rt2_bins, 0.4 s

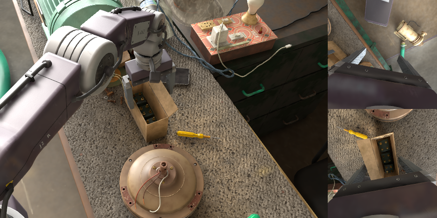R 590 -245 98, 3 -4 -100, -71 71 -5, 110. L 399 151 327, 0 0 -100, 0 100 0, 110. Camera 43 -435 829, 57 15 -81, 33 -94 5

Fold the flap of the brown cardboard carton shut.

0 126 130 132 128 128 128 1 128 128 128 128 128 128 0
